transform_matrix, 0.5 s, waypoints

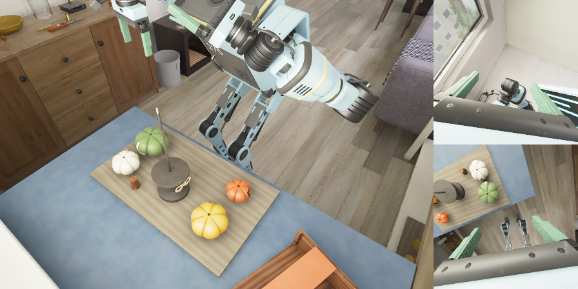R 490 17 357, 0 0 -100, 0 -100 0, 110. L 458 248 548, 42 -75 51, -91 -33 26, 110. Base. Camera 851 772 759, -46 -51 -73, -74 67 -1
right matrix: 1.000 0.000 0.001 0.490 0.000 -1.000 -0.001 0.017 0.001 0.001 -1.000 0.357; gripper: 0.110
left matrix: 0.027 -0.909 0.417 0.458 0.576 -0.326 -0.749 0.248 0.817 0.261 0.515 0.548; gripper: 0.110
base: 0.000 0.000 0.000

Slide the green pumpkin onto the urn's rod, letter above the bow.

right matrix: 1.000 0.000 0.001 0.490 0.000 -1.000 0.000 0.017 0.001 0.000 -1.000 0.357
left matrix: -0.479 -0.871 -0.108 0.391 0.247 -0.016 -0.969 0.156 0.842 -0.491 0.223 0.505
